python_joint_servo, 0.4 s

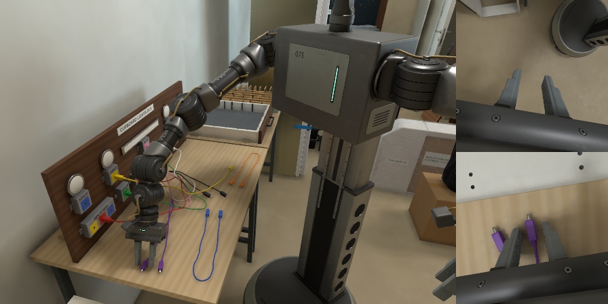R joints 64 6 -97 37 -40 -1 74, 679 -83 837, 29 31 -91, 71 -70 -1, 32. L joints 85 98 -84 126 -80 11 49, 300 503 1101, 8 -24 -97, -94 -34 0, 32. Torso joints 885. Base. Camera 819 586 1572, -48 -73 -49, -83 55 0
right.servo_j([1.121, 0.099, -1.695, 0.652, -0.691, -0.018, 1.292])
right.gripper.move(0.032)
left.servo_j([1.481, 1.710, -1.459, 2.196, -1.389, 0.199, 0.853])
left.gripper.move(0.032)
torso.move(0.885)
base.move(0.000, 0.000, 0.000)

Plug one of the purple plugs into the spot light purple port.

right.servo_j([1.122, 0.094, -1.697, 0.641, -0.695, -0.015, 1.290])
right.gripper.move(0.000)
